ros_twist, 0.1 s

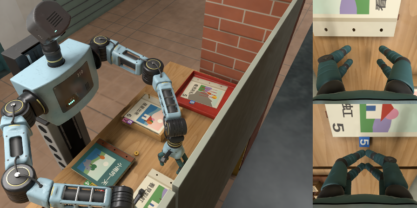R 556 -272 46, 0 7 -100, 100 -4 0, 0, tips 18 -6 130, 19 7 130, -19 7 130, -19 -6 131. L 568 11 53, -1 -12 -99, -100 5 0, 61, tips 19 39 131, 19 -39 131, -19 -38 131, -19 39 131. Base. Camera 861 -528 1048, -38 59 -71, 86 51 -5

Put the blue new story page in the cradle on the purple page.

right_twist: {linear: {x: 0.001, y: 0.005, z: -0.071}, angular: {x: 0.00, y: 0.00, z: 0.00}}
right_gripper: {position: 0.000}
right_thumb: {thumb_x: 0.000, thumb_y: 0.000, thumb_z: 0.000}
right_index: {index_x: 0.000, index_y: 0.000, index_z: 0.000}
right_middle: {middle_x: 0.000, middle_y: 0.000, middle_z: 0.000}
right_ring: {ring_x: 0.000, ring_y: 0.000, ring_z: 0.000}
left_twist: {linear: {x: 0.001, y: -0.017, z: -0.074}, angular: {x: 0.00, y: 0.00, z: 0.00}}
left_gripper: {position: 0.062}
left_thumb: {thumb_x: 0.000, thumb_y: 0.000, thumb_z: 0.000}
left_index: {index_x: 0.000, index_y: 0.000, index_z: 0.000}
left_middle: {middle_x: 0.000, middle_y: 0.000, middle_z: 0.000}
left_ring: {ring_x: 0.000, ring_y: 0.000, ring_z: 0.000}
cmd_vel: {linear: {x: 0.000, y: 0.000}, angular: {z: 0.00}}
